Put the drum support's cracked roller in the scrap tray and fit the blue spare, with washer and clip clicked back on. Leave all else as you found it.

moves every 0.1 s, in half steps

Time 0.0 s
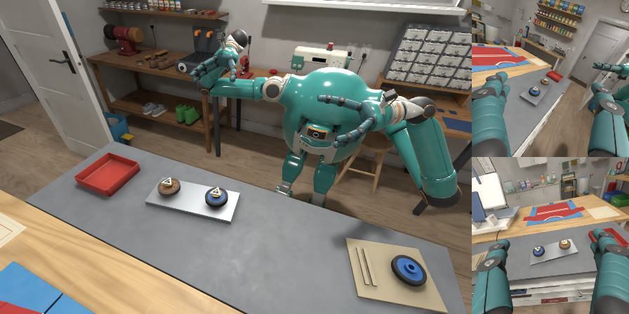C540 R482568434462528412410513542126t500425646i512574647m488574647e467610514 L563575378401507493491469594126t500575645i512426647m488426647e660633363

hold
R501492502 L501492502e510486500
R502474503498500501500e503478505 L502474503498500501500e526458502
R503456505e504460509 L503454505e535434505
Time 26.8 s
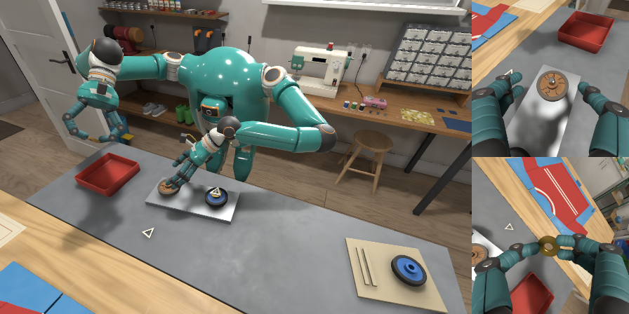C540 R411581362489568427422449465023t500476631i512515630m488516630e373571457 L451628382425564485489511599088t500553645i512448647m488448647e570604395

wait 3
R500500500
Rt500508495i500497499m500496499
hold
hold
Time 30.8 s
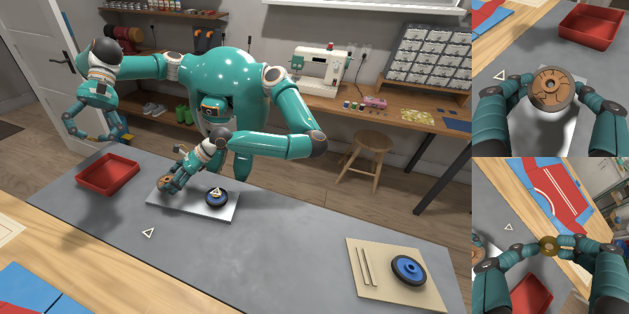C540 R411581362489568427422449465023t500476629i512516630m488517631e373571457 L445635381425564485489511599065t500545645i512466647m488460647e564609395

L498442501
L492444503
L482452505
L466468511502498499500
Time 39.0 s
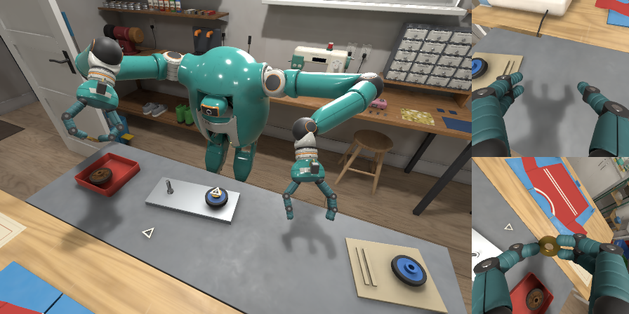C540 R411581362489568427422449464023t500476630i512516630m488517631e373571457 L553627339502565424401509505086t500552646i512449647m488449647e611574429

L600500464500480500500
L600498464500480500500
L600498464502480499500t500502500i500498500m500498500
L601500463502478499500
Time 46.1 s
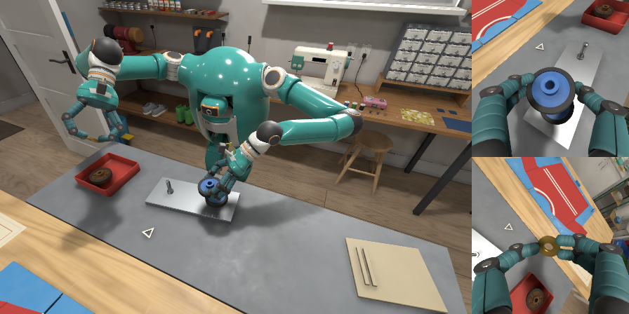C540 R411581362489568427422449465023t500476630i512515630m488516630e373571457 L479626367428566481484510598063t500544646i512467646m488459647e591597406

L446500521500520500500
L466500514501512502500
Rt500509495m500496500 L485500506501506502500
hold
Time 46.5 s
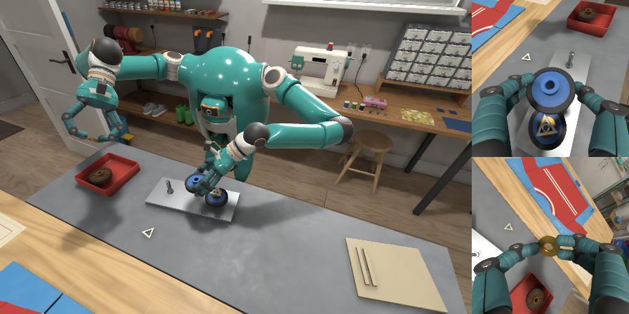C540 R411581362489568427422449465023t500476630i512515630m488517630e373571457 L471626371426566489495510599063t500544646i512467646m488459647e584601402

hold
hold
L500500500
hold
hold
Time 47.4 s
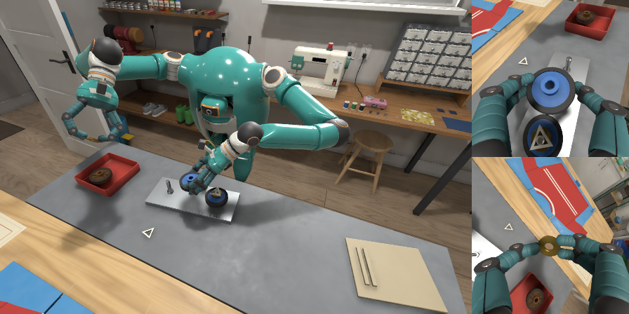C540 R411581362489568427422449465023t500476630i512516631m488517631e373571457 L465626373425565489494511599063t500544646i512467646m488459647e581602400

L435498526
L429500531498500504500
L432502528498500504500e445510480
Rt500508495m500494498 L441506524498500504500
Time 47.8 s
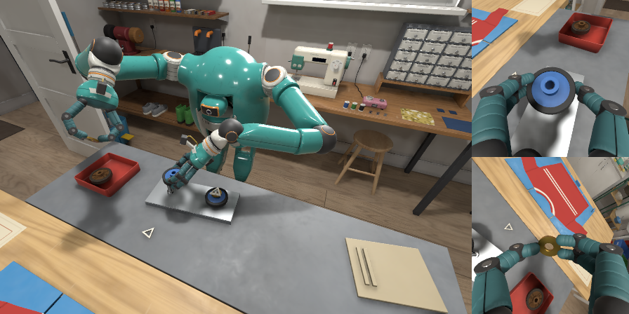C540 R411581362489568427422449465023t500476630i512516631m488517631e373571457 L450627379423563488494512599063t500544646i512467646m488459647e570605396

L455506517
L470510513
L486510508
L497506502
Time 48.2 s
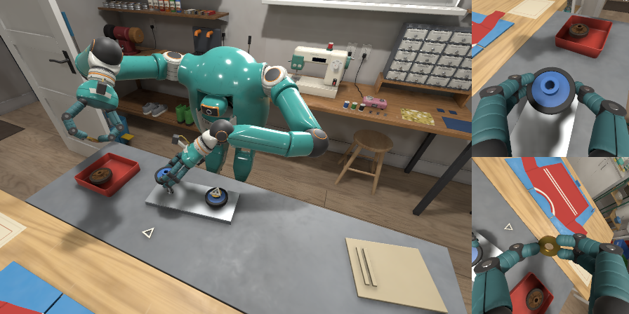C540 R411581362489568427422449465023t500476630i512516631m488517631e373571457 L445628381423562487494513599063t500544646i512467646m488459647e564607394

hold
L500502500
hold
L500500500
hold
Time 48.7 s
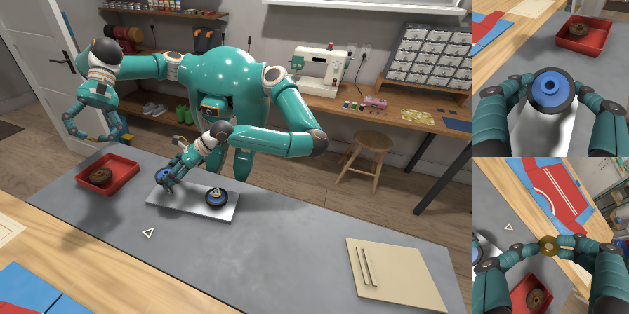C540 R411581362489568427422449465023t500476630i512516631m488517631e373571457 L445629381423562487494513599063t500544646i512467646m488459647e564608394

L500504500
L500508500
L500512500
L500510500
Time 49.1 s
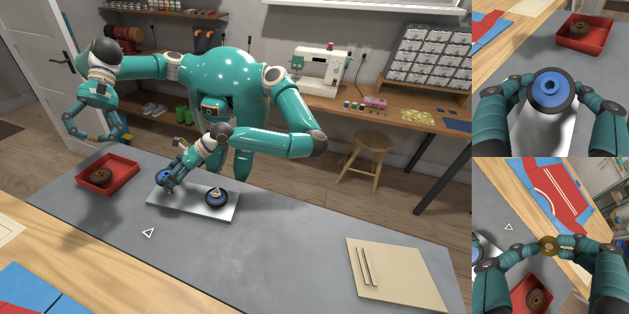C540 R411581362489568427422449465023t500476630i512516631m488517631e373571457 L445630381423562487494513599063t500544646i512467646m488459647e564608395

L500508500
L503506500
hold
hold
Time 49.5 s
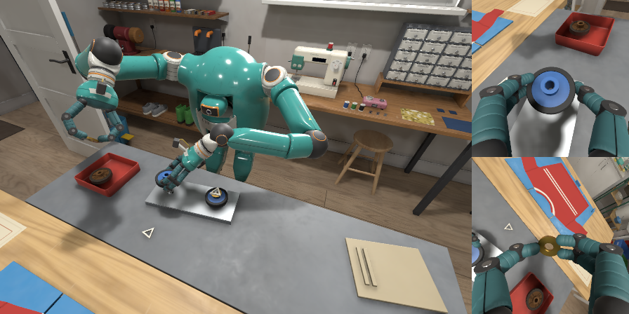C540 R410581362489568427422449465023t500476630i512516631m488517631e373571457 L445631381423562487494513599063t500544646i512467646m488459647e564609395

L503504500
L503512500
L503522500
L503530500
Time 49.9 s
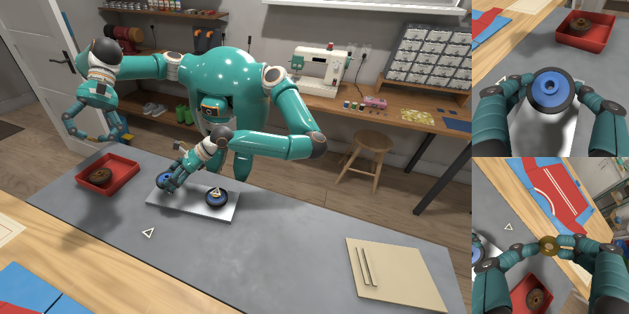C540 R410581362489568427422449465023t500476630i512516631m488517631e373571457 L445634381423562487494513599063t500544646i512467646m488459647e564610395

R506506501503500498500 L503534500
R510514503508500497500 L503534500
R515524507515500497500 L503528500
R521534509521500495500 L503520500t500487499i500509499m500513499
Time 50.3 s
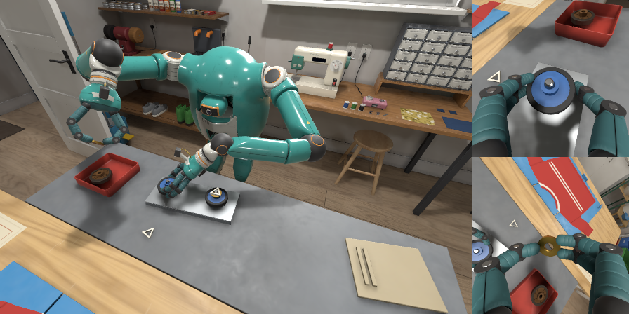C540 R413585363490573433421454461023t500476630i512516631m488517631e374571456 L445640381423562487494513599063t500544646i512467646m488459647e564614397

R528544512529498492500m500494497 L503512500t500496500i500503500m500504500
R532552514533498491500 Lt500501500i500499500m500499500
R535556515535498490500 Lt500502500i500498500m500498500
R535556515535498490500 L503500500t500503500i500496500m500497500
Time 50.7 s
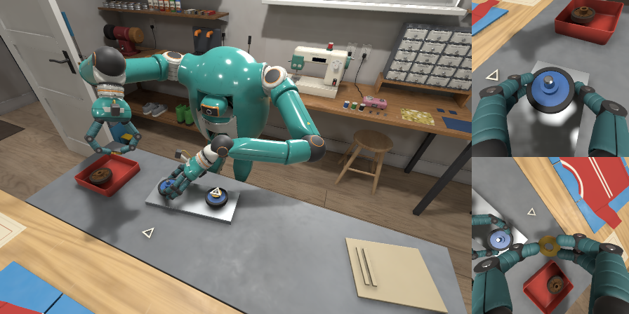C540 R420597367497588452419470450023t500476630i512516631m488517631e379573450 L445642381423562487494512599067t500546646i512466647m488457647e565615397

R532556514536498492500 L503496500t500504500i500495500m500496500
R532558514536498492500 L506490501t500509500i500484500m500491500
R533558516535500490500i500496499 L508476501t500505500m500494500
R533556516535500490500 L516464501
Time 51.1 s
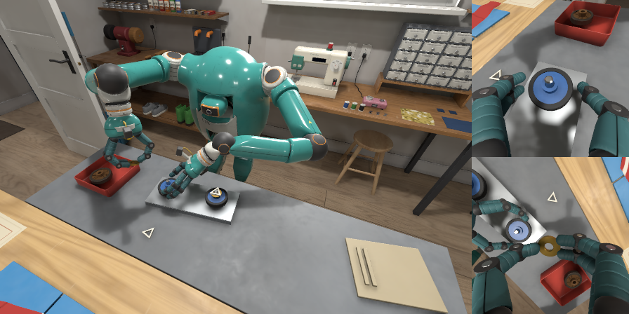C540 R427609370504597477418490444023t500476630i512516631m488517631e386577444 L446638381423562487494512599085t500552646i512452647m488450647e566613397

R534556513535498490500t500509495m500494497 L528454502
R534558513535498490500 L544450503
R535558515533498491500 L561454504
R536556516530498494500 L577462505
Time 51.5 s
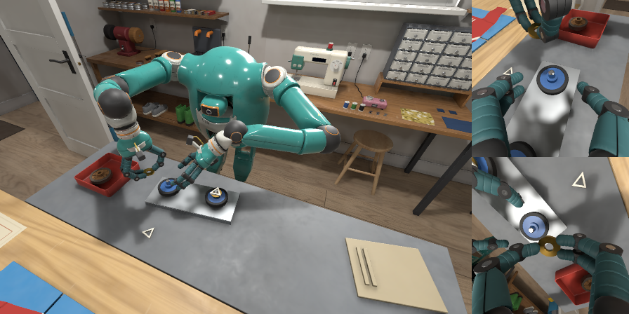C540 R435622374511599502419510443023t500476630i512516631m488517630e395582438 L457628382423562487494513599085t500552646i512450647m488449647e574606398

R539550517523500494500e533520484 L588468504
R540544518517500496500 L596472504
R534534517509500499500 L586478503
R528528515504500499500 L571484504
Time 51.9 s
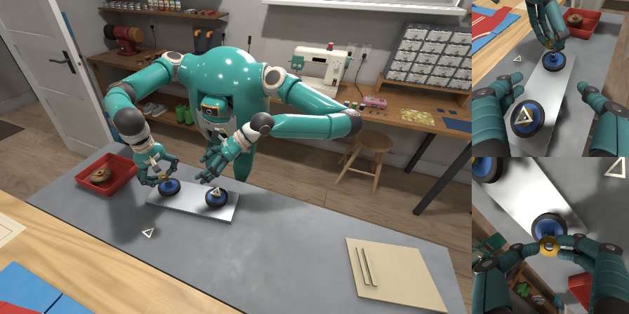C540 R443631378513598513419518444023t500476630i512516631m488517630e401587436 L476623383423562487494512599085t500552646i512450647m488449647e593597407

R515518507 L550488502
R507512503 L533490501
R503506500 L516496501
L504500499500500500500
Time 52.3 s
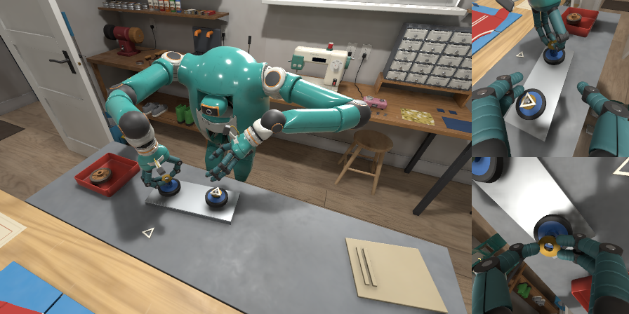C540 R444633379513598513419518444023t500476630i512516631m488517630e401589436 L483622383423562488494512599085t500552646i512450647m488449647e599592413

hold
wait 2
R500502500
hold
R500506500
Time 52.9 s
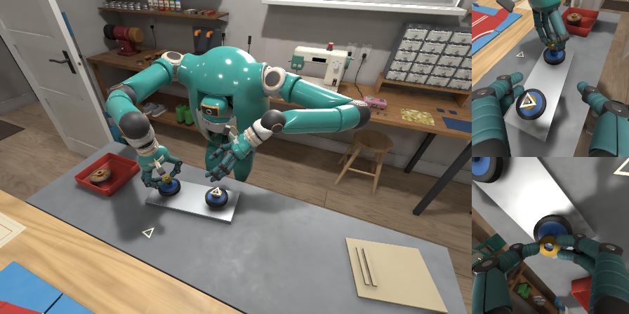C540 R444633379513598513419518444023t500476630i512516631m488517630e401589436 L482622383423562488494512599085t500552646i512450647m488449647e599592412

R500508500
R500510500i500495498
R500510500
R500510500
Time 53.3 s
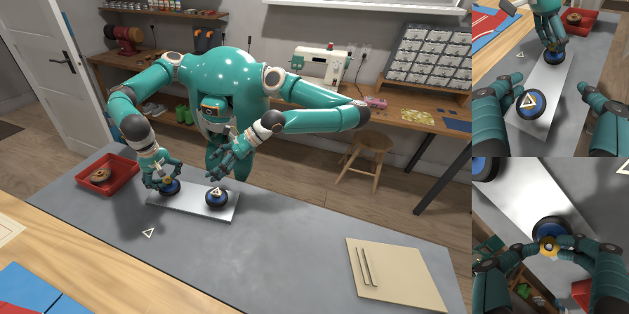C540 R444635379513598513419518444023t500476630i512516631m488517630e401590436 L482622383423562488494512599085t500552646i512450647m488449647e599592412

R500510500
hold
hold
hold
R500502500
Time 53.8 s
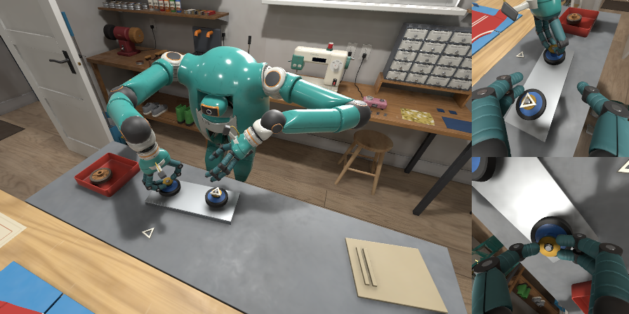C540 R444637379513598513419518444023t500476630i512516631m488517630e401591436 L482622383423562488494512599085t500552646i512450647m488449647e599592412

R500504500
R500506500
R500506500t500507496i500496498m500496499
R500506500t500502499i500499500m500499500
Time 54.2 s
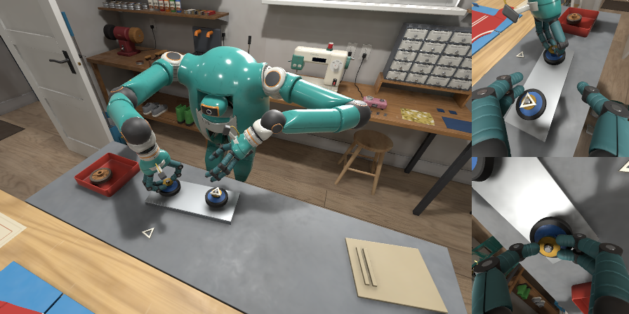C540 R444638379513598513419518444023t500476630i512516631m488517630e401591436 L482622383423562488494512599085t500552646i512450647m488449647e599592412

R500506500t500499500i500501500m500501500
Rt500498500i500502500m500502500
Rt500497500i500504500m500503500
R500496500t500495500i500505500m500504500
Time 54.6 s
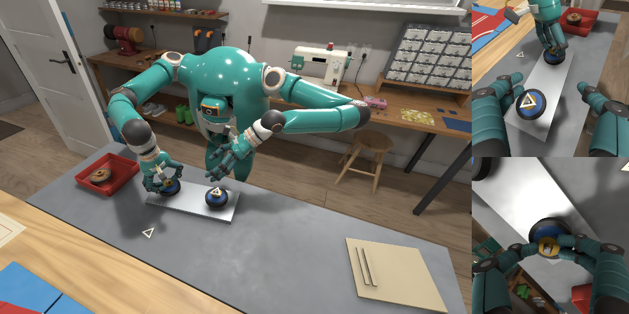C540 R444639379513598513419518444027t500474630i512518631m488519631e401592436 L482622383423562488494512599085t500552646i512450647m488449647e599592412

R500492500t500501500i500503500m500502500
R500484500t500504500
R500476500500502500500
R500468500497508502500t500503500
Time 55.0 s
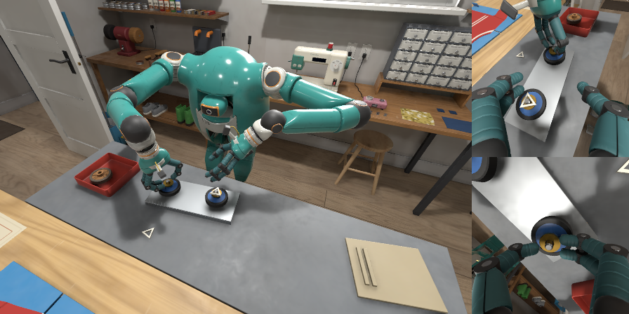C540 R444635379513598513419518445028t500476630i512521631m488521631e401590436 L482622383423562488494512599085t500552646i512450647m488449647e599592412

R500468500496514505500
R501472502496522508500
R501480502494528512500
R500486500492532513500
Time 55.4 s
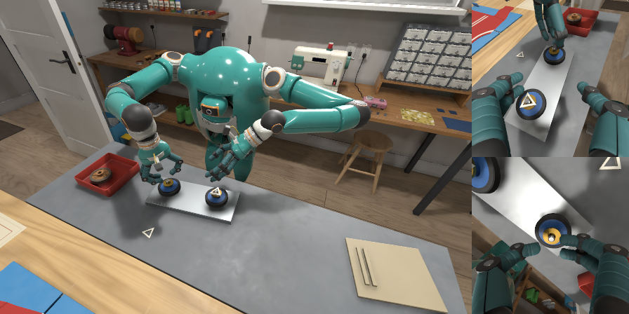C540 R444629379509599507410511457026t500477630i512521631m488521631e400587436 L482622383423562488494512599085t500552646i512450647m488449647e599592412

R501490502494532512500e494484502
R501492502492528510500
R500494500494524509500
R500494500497516507500
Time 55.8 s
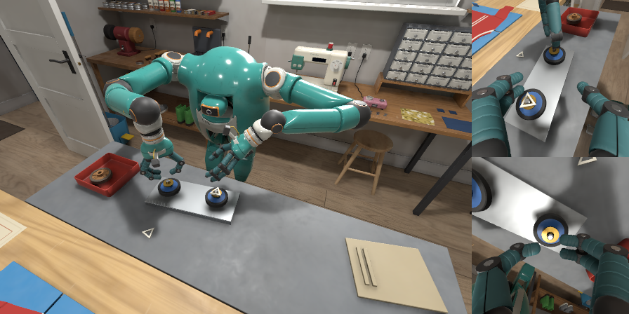C540 R444628379502600501403502477026t500477630i512521631m488521631e399585437 L482622383423562488494512599085t500552646i512450647m488449647e599592412

R502496499498510504500
hold
hold
hold
hold
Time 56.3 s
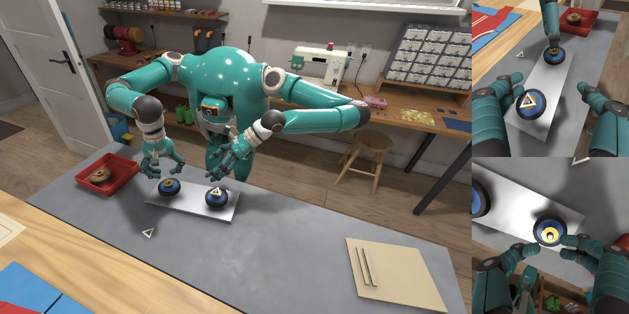C540 R444627379500600500402500481026t500477630i512521631m488521631e399584437 L482622383423562488494512599085t500552646i512450647m488449647e599592412

hold
R498500501
R495500503500502500500 B500501502
R490500507 B501502504
R484500509500502500500 B501503506
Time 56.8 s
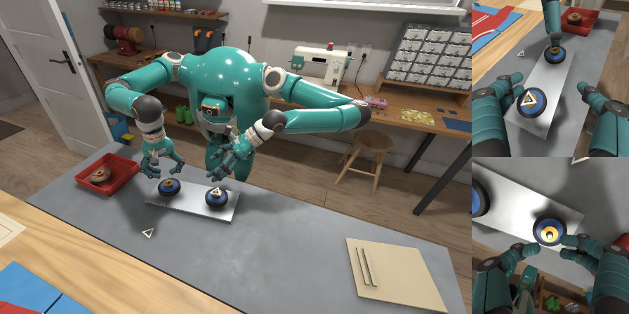C540 R444627379500600500402500482026t500477630i512521631m488521631e399584436 L484622383423562487493512599085t500552646i512450647m488449647e600592413

R480500509500504500500 B501503508
R475500513500506500500 B501504510
R473500517 B502505512
R467500519501504502500 B502506514
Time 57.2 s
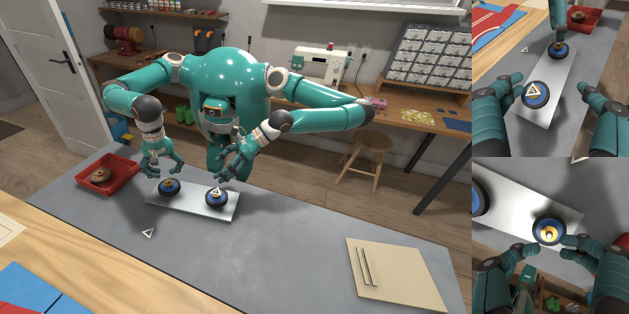C540 R444627379500600500402500481026t500477630i512521631m488521631e397585435 L489622381423562484490512599085t500552646i512450647m488449647e604592415

R464500518501506502500 B502507515
R459500522500508500500 B503507517
R456500524500508500500 B503508518
R451500524500508500500 B503509520
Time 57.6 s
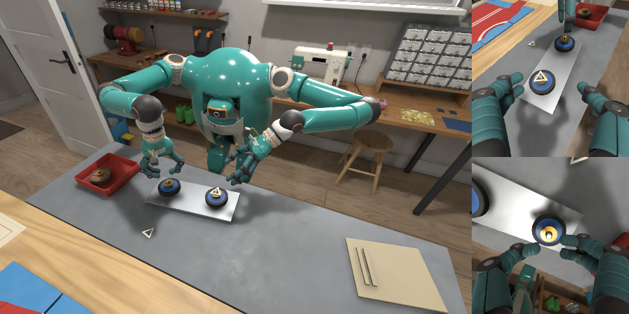C540 R444627379500600499402500482026t500477630i512521631m488521631e394586432 L498622379424562481485512598085t500552646i512450647m488449647e611592418

R450502526500508500500 B503509521
R449500528500508500500e453496533 B503509522
R446500531502510499500 B503510523
R441500531502510499500 B503510523
